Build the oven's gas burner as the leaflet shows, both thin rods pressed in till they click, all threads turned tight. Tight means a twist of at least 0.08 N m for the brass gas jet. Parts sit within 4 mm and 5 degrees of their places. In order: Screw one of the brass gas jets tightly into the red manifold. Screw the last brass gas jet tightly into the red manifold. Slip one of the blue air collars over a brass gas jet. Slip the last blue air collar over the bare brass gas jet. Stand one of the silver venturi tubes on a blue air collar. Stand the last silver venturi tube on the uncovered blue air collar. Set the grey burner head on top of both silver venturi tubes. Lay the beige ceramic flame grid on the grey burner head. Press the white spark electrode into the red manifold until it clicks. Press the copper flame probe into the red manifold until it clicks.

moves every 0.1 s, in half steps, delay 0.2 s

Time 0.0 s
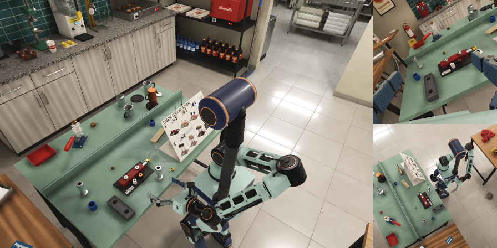C542 R473735407427524564568521570138e600682389

hold
B500500504
B500500515
B500500530
B500500545
B500500557
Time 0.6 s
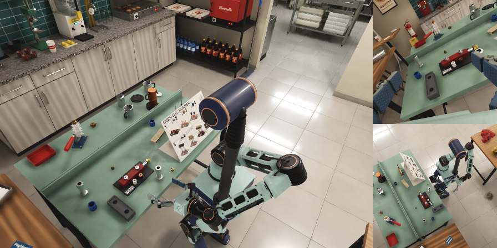C542 R474735406426524563567521571138e601682390

B500500565
B500500570
B500500572
B500500571
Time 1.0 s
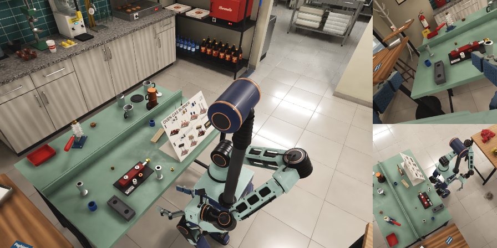C542 R481735393417524550555521581138e609682398

B500500565
B500500556
B500500546
B500500533
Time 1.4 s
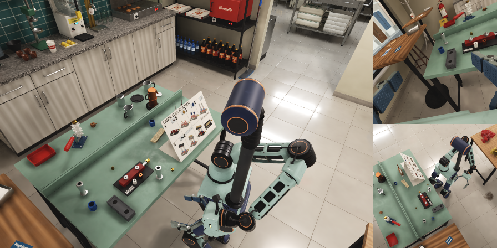C542 R495735377407524529534521592138e618682410

B500500517
hold
hold
hold
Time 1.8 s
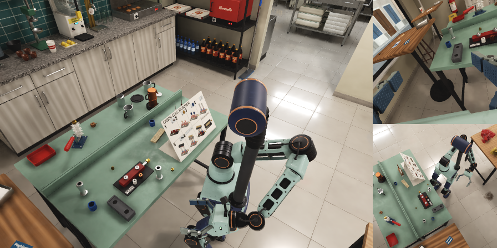C542 R501735373405524521526521594138e621682417

hold
hold
R502492498496502501500
R503480495490504503500
R509460489480508505500
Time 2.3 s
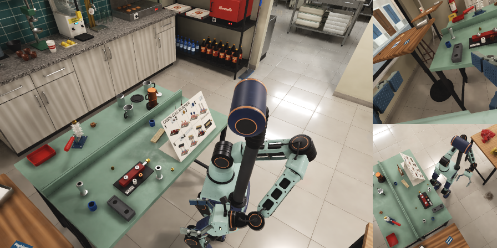C542 R500735373405524522527521594138e621682417

R516440484471512508500
R527416476457514510500
R537398473447516511500
R544386470441516510500
